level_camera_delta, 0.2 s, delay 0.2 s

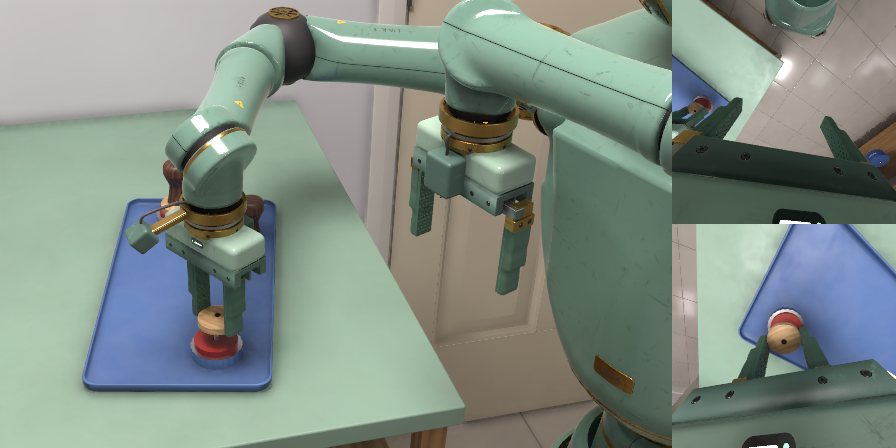R -110 712 937, 0 100 0, -74 0 67, 43. L 139 546 830, 0 100 0, 60 0 -80, 110. Base. Camera 775, 2 53 85, 100 -3 0

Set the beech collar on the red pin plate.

R500502500500500500490 L500500500500500500500 B500500500
